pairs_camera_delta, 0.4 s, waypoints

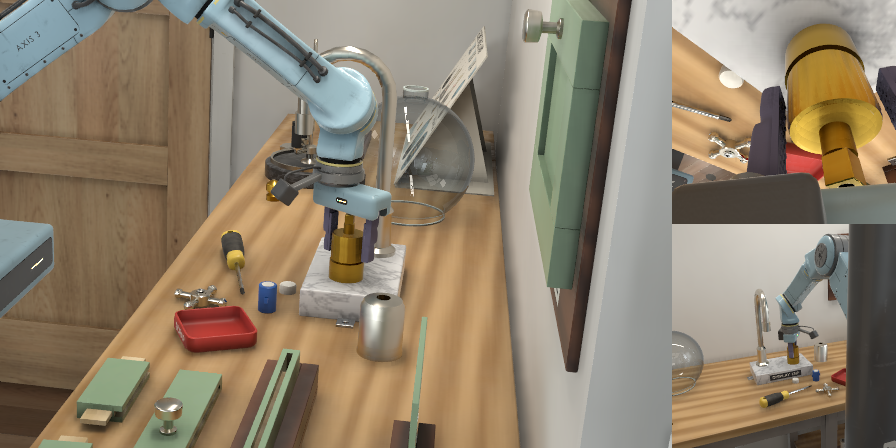R -3 24 1478, -7 95 32, 79 25 -57, 53. Base. Camera 1415, 6 -95 -32

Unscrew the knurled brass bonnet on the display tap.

position x=+19 y=-1 z=+9 rotation rx=-3.1 ry=+48.9 rz=+16.2 | base forward=+0 left=+0 turn_left=+0.0
